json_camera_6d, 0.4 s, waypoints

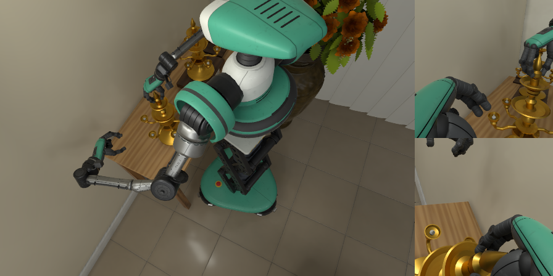R -237 -185 1189, 10 44 89, -97 24 -1, 24, tips 15 26 124, 24 65 125, 6 65 125, -10 42 57, -21 41 51. L -380 19 1112, 62 -16 77, 38 92 -11, 43, tips 15 -17 124, 24 -76 126, 7 -75 126, -10 -40 66, -21 -39 60. Base. Camera 2022, -9 -44 -89
{"right": {"position": [-0.237, -0.185, 1.189], "rotation": [0.219, 0.864, -0.454, -0.971, 0.240, -0.013], "gripper": 0.024, "thumb": [0.015, 0.026, 0.124], "index": [0.024, 0.065, 0.125], "middle": [0.006, 0.065, 0.125], "ring": [-0.010, 0.042, 0.057], "little": [-0.021, 0.041, 0.051]}, "left": {"position": [-0.380, 0.019, 1.112], "rotation": [0.687, -0.363, -0.630, 0.380, 0.918, -0.115], "gripper": 0.043, "thumb": [0.015, -0.017, 0.124], "index": [0.024, -0.076, 0.126], "middle": [0.007, -0.075, 0.126], "ring": [-0.010, -0.040, 0.066], "little": [-0.021, -0.039, 0.060]}, "base": [0.000, 0.000, 0.000]}

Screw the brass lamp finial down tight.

{"right": {"position": [-0.238, -0.187, 1.189], "rotation": [-0.600, 0.739, -0.306, -0.795, -0.508, 0.332], "gripper": 0.009, "thumb": [0.016, 0.044, 0.120], "index": [0.022, 0.056, 0.123], "middle": [0.006, 0.056, 0.121], "ring": [-0.011, 0.042, 0.057], "little": [-0.021, 0.042, 0.050]}, "left": {"position": [-0.380, 0.020, 1.112], "rotation": [0.687, -0.363, -0.630, 0.380, 0.918, -0.115], "gripper": 0.043, "thumb": [0.015, -0.017, 0.124], "index": [0.024, -0.076, 0.126], "middle": [0.007, -0.075, 0.125], "ring": [-0.010, -0.040, 0.066], "little": [-0.021, -0.039, 0.060]}, "base": [0.000, 0.000, 0.000]}
